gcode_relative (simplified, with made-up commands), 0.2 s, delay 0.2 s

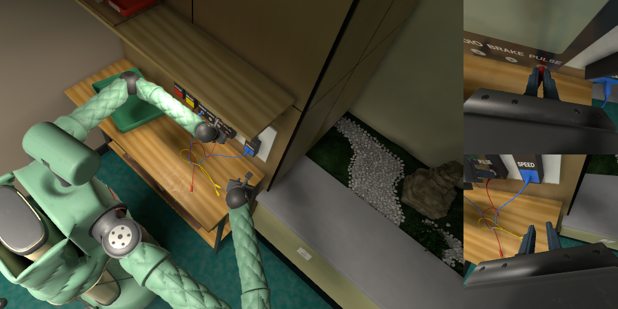R 607 -341 226, 65 33 -68, 45 -89 0, 22. L 762 -86 179, 68 2 -73, 2 -100 -1, 11. Base. Camera 20 -647 1501, 44 29 -85, 68 -73 10

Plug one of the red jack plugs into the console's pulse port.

T1 G91 G1 X-0.4 Y0.0 Z0.3
T2 G91 G1 X5.4 Y0.6 Z-1.1 A0.0 B-1.5 C0.1 S0.0
M100 (base) -0.4 0.0 0.0
